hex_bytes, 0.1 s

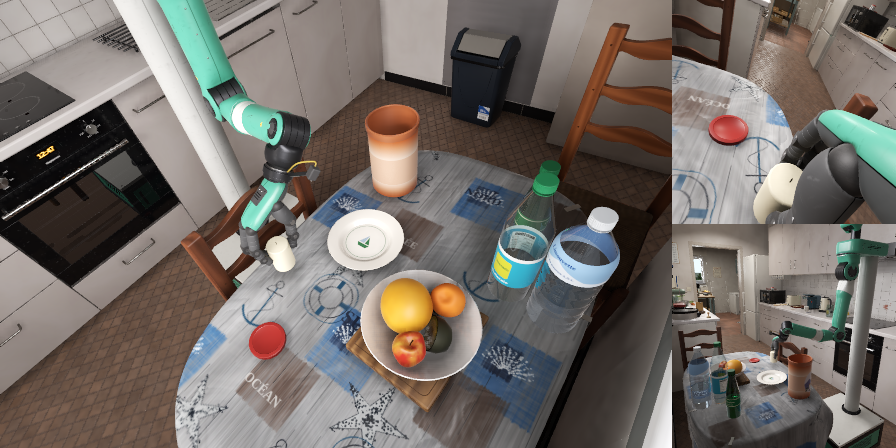R -234 659 509, 9 98 -15, -85 0 -53, 44, tips 21 24 153, 30 90 155, 6 87 154. Camera 748, -12 75 65, 99 15 0

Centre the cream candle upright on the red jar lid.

8D18A97F67F97FE848C12800800800800800800800800800
